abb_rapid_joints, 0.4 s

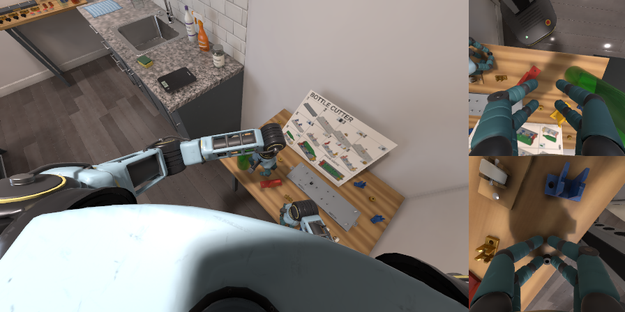R joints -26 16 -18 101 6 -71 -153, 238 -208 16, 0 0 -100, -99 10 0, 5, tips 19 -13 130, 19 9 128, -19 13 130, -19 -13 130. L joints 41 6 -71 88 -140 96 130, 383 -39 199, 1 1 -100, 51 86 1, 26, tips 18 21 131, 19 -21 131, -19 -21 131, -19 20 131. Torso joints 944. Base. Camera 114 13 804, 44 10 -89, 22 -98 0
T_ROB_R: MoveAbsJ [-26.3,16.3,-17.8,100.9,6.2,-71.0,-152.9], vmax, fine, tool0;
T_ROB_R: g_MoveTo 5.2;
T_ROB_R: Set_thumb [18.6,-12.8,129.8];
T_ROB_R: Set_index [18.6,8.6,128.5];
T_ROB_R: Set_middle [-18.6,13.2,130.3];
T_ROB_R: Set_ring [-18.6,-12.8,130.2];
T_ROB_L: MoveAbsJ [41.1,6.4,-71.2,87.5,-139.9,95.8,129.6], vmax, fine, tool0;
T_ROB_L: g_MoveTo 25.5;
T_ROB_L: Set_thumb [18.3,20.8,131.4];
T_ROB_L: Set_index [18.6,-21.0,131.3];
T_ROB_L: Set_middle [-18.6,-20.7,131.0];
T_ROB_L: Set_ring [-18.6,20.4,131.0];
Set_torso [944.2];
Set_base [0.0,0.0,0.0];

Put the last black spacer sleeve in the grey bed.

T_ROB_R: MoveAbsJ [-23.8,21.1,-16.4,104.9,11.9,-76.0,-153.1], vmax, fine, tool0;
T_ROB_R: g_MoveTo 0.0;
T_ROB_R: Set_thumb [18.6,-6.6,127.3];
T_ROB_R: Set_index [18.6,1.1,125.6];
T_ROB_R: Set_middle [-18.6,0.0,125.2];
T_ROB_R: Set_ring [-18.6,-0.5,125.1];
T_ROB_L: MoveAbsJ [41.1,6.4,-71.1,87.4,-139.8,95.8,129.5], vmax, fine, tool0;
T_ROB_L: Set_thumb [18.4,20.7,131.6];
T_ROB_L: Set_index [18.6,-21.3,131.3];
T_ROB_L: Set_middle [-18.6,-21.6,131.3];
T_ROB_L: Set_ring [-18.6,20.8,131.1];
Set_base [-0.1,0.0,0.0];
